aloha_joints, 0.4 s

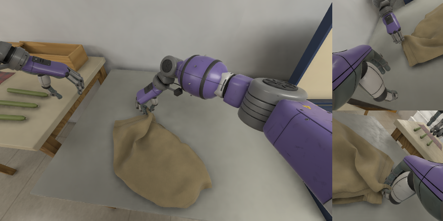R joints 100 9 -84 56 106 -61 -67, 554 76 59, 5 1 -100, -22 98 0, 1, tips 16 42 122, 21 58 124, 4 58 124, -13 56 122. L joints 114 68 -89 78 121 -67 -61, 536 345 182, 0 0 -100, -43 90 0, 50, tips 15 -14 124, 21 -79 125, 4 -79 125, -13 -79 122. Torso joints 401. Base. Head 0 50. Camera 173 0 516, 64 0 -77, 0 -100 0
[1.994, 1.181, -1.549, 1.368, 2.111, -1.162, -1.073, 0.52, 0.015, -0.014, 0.124, 0.021, -0.079, 0.125, 0.004, -0.079, 0.125, -0.013, -0.079, 0.122, 1.739, 0.157, -1.469, 0.973, 1.842, -1.068, -1.174, 0.01, 0.016, 0.042, 0.122, 0.021, 0.058, 0.124, 0.004, 0.058, 0.124, -0.013, 0.056, 0.122, 0.401, 0.000, 0.000, 0.000, 0.000, 0.872]

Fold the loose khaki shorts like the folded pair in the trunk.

[1.996, 1.182, -1.549, 1.369, 2.110, -1.164, -1.072, 0.52, 0.015, -0.015, 0.124, 0.021, -0.078, 0.125, 0.004, -0.079, 0.125, -0.013, -0.079, 0.122, 1.703, 0.170, -1.473, 0.944, 1.846, -1.053, -1.232, 0.00, 0.016, 0.047, 0.119, 0.020, 0.053, 0.123, 0.004, 0.057, 0.123, -0.013, 0.057, 0.122, 0.400, 0.000, 0.000, 0.000, 0.001, 0.871]
